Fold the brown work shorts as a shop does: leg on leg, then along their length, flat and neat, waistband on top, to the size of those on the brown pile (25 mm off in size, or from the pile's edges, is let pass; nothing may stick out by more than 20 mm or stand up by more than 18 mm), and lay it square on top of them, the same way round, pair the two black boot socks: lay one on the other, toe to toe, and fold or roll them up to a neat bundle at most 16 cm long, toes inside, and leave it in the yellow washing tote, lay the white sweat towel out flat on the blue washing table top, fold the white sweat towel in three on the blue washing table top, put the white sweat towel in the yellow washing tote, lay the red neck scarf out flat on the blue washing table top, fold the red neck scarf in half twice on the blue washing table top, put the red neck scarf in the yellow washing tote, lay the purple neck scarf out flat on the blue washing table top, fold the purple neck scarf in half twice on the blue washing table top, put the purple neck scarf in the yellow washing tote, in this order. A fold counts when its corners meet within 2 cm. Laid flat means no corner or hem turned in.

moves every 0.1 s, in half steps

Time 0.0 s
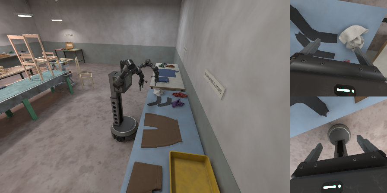C531 R491710668500600500474500403110e456603626 L555728757500600500526500597110e517642803

hold
B500500497
B501500490
B503500480
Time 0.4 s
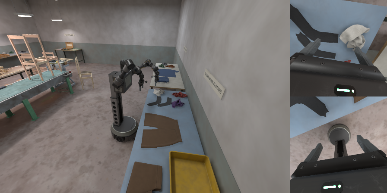C531 R491710666500600500472500404110e456603626 L556728754500600500528500596110e519642802

L501500496 B504500470
B505500460
R499500496 B506500451
R497500496 B507500443
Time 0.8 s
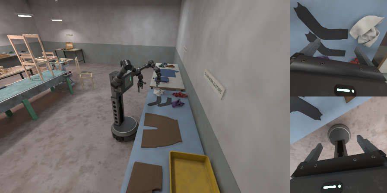C531 R487710655500600500460500408110e448603620 L563728733500600500540500592110e530642787

B508500436
L499498496 B508499432
B509499427
B510499423
